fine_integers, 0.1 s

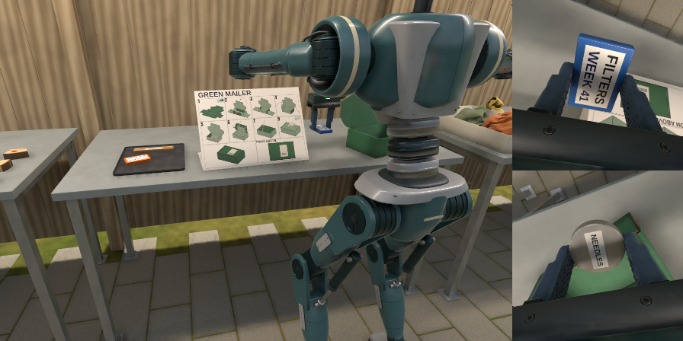R 281 -255 155, 1 0 -100, 22 98 1, 55. L 330 58 155, 0 1 -100, -1 100 1, 51. Base. Camera -623 639 475, 86 -30 -42, -32 -95 1
28146,-25505,15504,3397,31148,70,5484,33038,5772,15479,191,-31387,-133,5117,0,0,0

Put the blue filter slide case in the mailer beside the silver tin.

28159,-25465,15520,3398,31149,53,4901,33049,5813,15479,191,-31386,-116,4533,-662,-2883,-126
